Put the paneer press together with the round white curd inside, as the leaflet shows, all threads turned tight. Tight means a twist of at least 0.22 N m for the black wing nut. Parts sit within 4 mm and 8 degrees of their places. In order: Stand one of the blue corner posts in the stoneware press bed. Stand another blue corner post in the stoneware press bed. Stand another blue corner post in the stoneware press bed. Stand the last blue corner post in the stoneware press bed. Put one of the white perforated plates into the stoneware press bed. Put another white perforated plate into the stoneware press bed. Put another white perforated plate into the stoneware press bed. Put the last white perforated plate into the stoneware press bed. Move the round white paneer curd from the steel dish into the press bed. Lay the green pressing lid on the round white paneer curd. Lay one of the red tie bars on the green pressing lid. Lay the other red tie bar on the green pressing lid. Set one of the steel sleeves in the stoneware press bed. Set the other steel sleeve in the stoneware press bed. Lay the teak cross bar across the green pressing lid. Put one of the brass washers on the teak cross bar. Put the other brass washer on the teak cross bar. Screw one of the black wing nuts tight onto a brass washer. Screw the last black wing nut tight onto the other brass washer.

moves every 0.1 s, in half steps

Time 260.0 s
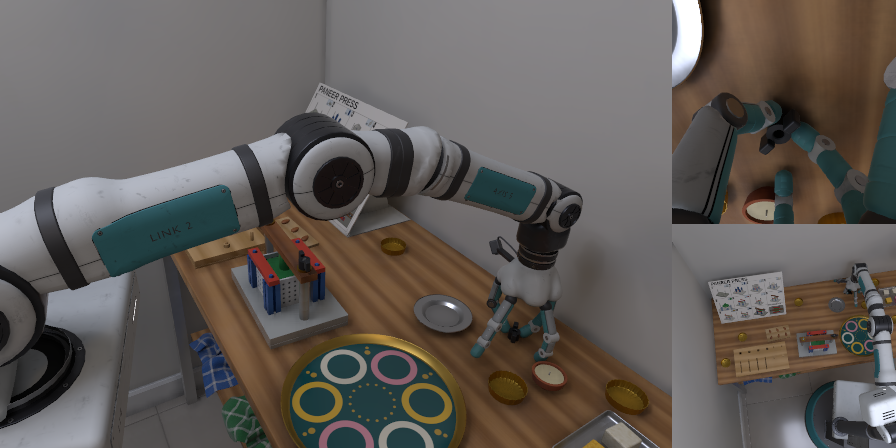C529 R584644416500600500582500443046t500483647i612464630m508511647r463550647l391465633e495550376

Rr503496500
Rr503496500
Rr503496500
Rr503496500
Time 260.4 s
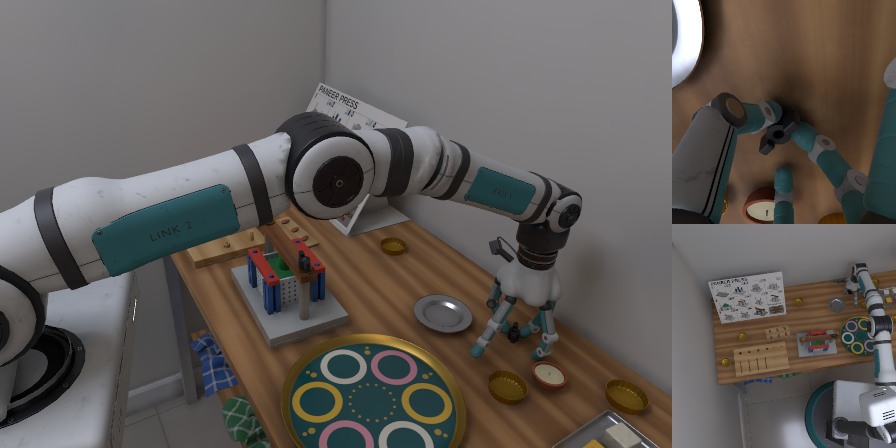C529 R584644416500600500582500443043t500483647i612464630m508511647r466546647l391465633e495550376

Rr503496500
Rr503496500
Rr503496500
Rr503496500
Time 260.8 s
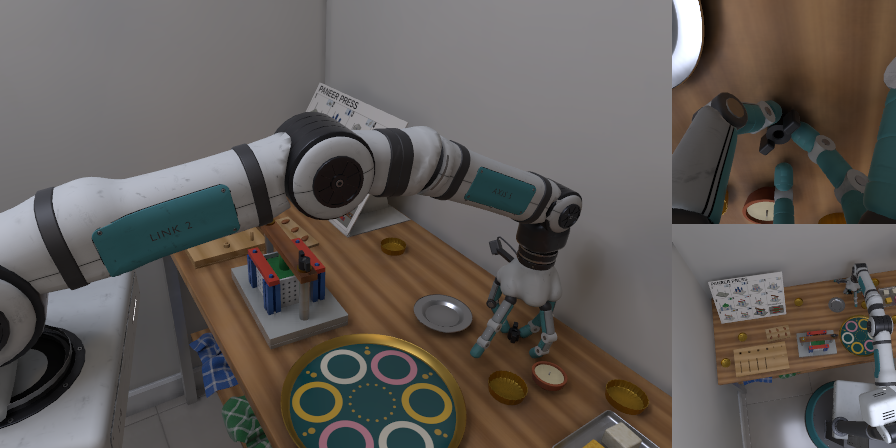C529 R584644416500600500582500443039t500483647i612464630m508511647r469542647l391465633e495550376

Rr503496500
Rr503496500
Rr503496500
Rr503496500
